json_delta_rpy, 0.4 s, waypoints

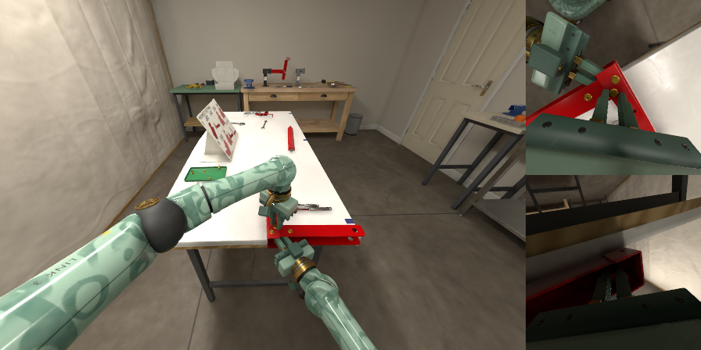R 546 -45 36, 87 49 1, -49 87 0, 10. L 557 -44 72, 0 0 -100, 68 73 0, 17. Base. Head 0 35. Camera 178 0 531, 82 0 -57, 0 -100 0

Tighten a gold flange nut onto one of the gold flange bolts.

{"right": {"position": {"x": 0.0, "y": 0.0, "z": 0.1}, "grip": 0.00}, "left": {"position": {"x": 1.5, "y": 4.5, "z": 0.9}, "rotation": {"roll": -0.3, "pitch": 0.2, "yaw": 51.3}}, "base": {"forward": -0.1, "left": 0.0, "turn_left": 0.0}}
